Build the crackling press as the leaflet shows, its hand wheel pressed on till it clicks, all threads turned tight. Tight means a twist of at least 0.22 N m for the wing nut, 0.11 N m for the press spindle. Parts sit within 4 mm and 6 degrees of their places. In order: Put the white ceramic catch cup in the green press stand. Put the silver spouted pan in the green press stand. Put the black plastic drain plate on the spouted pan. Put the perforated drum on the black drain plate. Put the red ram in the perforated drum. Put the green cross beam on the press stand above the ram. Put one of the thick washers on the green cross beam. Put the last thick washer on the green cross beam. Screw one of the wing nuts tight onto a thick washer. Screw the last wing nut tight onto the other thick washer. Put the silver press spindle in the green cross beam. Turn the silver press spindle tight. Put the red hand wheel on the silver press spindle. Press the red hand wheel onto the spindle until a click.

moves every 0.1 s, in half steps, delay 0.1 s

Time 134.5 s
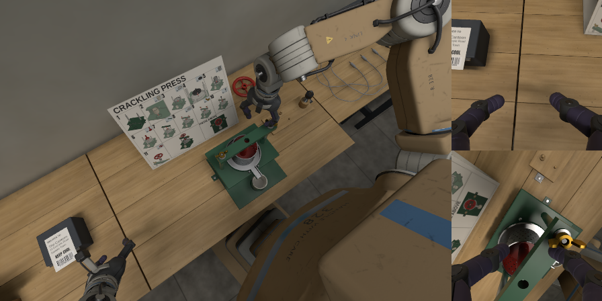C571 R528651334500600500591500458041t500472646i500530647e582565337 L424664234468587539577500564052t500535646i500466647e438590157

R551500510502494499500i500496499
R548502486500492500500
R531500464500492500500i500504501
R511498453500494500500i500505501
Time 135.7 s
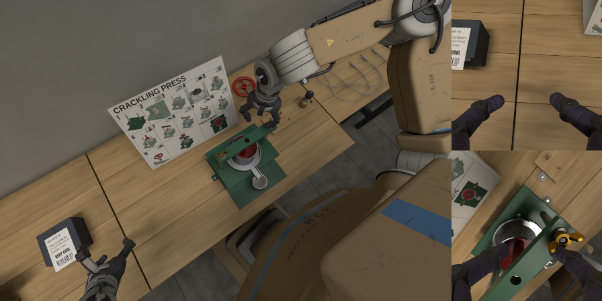C571 R527651331501600500595499468042t500472646i500531647e580564336 L424664234468587539577500564052t500535646i500466647e438590157

R547500526501494502500
R552500505i500498500
R543502477500494500500i500503501
R527500458500494500500i500504501
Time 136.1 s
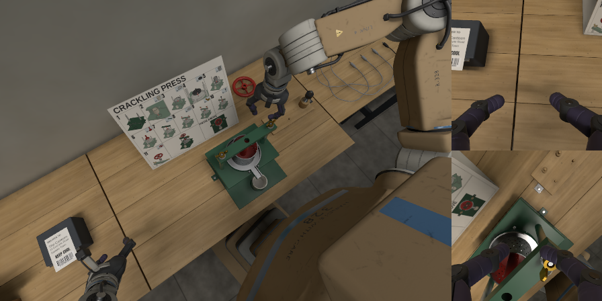C571 R535652334500600500596500472035t500472646i500523646e587564339 L425664235468587538577500563052t500535646i500466647e438590156

R505498453i500505501
R485498456500496500500i500506501
R467498472500496500500
R457498490i500503500
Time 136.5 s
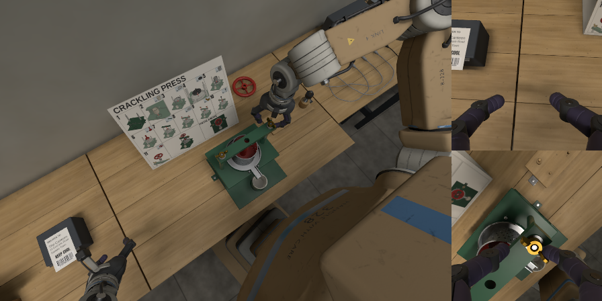C571 R534652326500600500597500475041t500472646i500529647e584564337 L425664234468587539577500564052t500535646i500466647e438590156

R462498513500498500500i500500499
R474498531i500496499e478500490
R494498543501498502500i500494499
R515500550i500492499
